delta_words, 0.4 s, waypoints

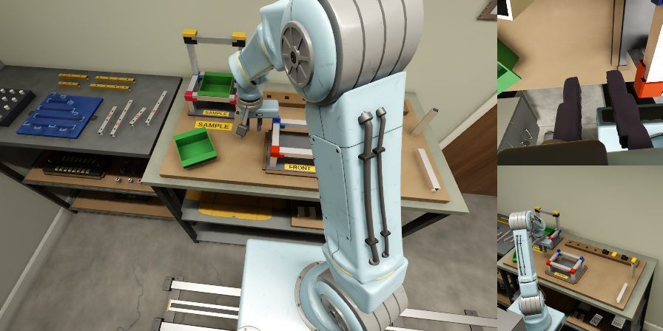R 3 502 464, 0 100 0, 100 0 1, 22. Base. Camera 658, 0 84 55, 100 0 0

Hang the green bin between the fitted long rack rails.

R left 164 down 12 near 16 ccw 15 close 4 B500500500
